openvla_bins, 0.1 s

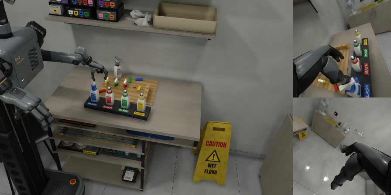R -388 73 871, -4 79 61, 99 13 -11, 96, tips 17 -13 122, 29 106 123, 6 107 125, -18 107 121. L -330 -135 1781, 2 88 48, -94 18 -29, 62, tips 17 -7 124, 27 -86 125, 6 -87 125, -13 -40 66. Base. Camera 2051, 4 -79 -61

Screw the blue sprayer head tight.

128 128 128 128 128 128 255 128 128 128 128 128 128 128 128 128 128 128 128 118 128 129 128 135 133 167 128 128 128 128 128 128 128 128 128 128 128 128 128 128 128
